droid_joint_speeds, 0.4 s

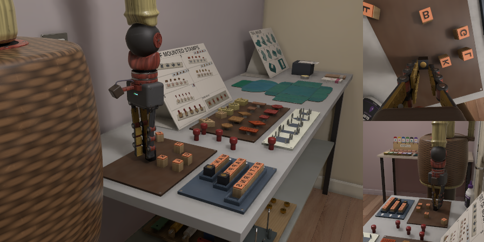R joints -6 34 45 95 1 6 20, 473 48 36, 0 0 -100, -25 -97 0, 20. Torso joints 419. Camera -181 -488 395, 79 52 -32, 55 -84 1

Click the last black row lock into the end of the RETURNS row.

[0.00, -0.03, 0.00, 0.02, 0.00, 0.01, 0.01, 0.93, 0.000]
